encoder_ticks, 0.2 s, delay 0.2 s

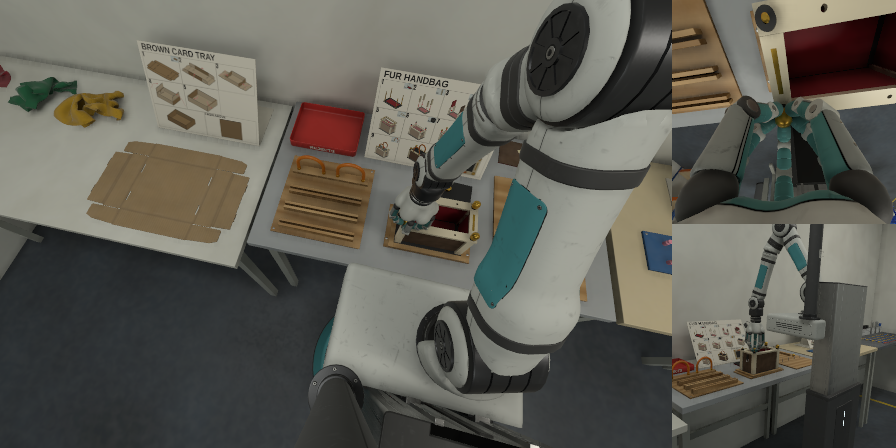R joints -15 25 140 1 16 165, 379 88 155, 0 0 -100, -87 -49 0, 17, tips 0 -16 146, 15 -4 147, 10 13 147, -10 14 147, -17 -5 147. Torso joints 874. Base. Camera -1 202 938, 38 9 -92, 24 -97 0
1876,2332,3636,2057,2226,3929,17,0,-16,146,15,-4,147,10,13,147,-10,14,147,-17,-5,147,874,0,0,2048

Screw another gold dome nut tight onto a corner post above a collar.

1877,2334,3636,2058,2223,3926,26,0,-20,145,19,-6,146,12,17,146,-13,18,146,-22,-7,146,874,0,0,2048
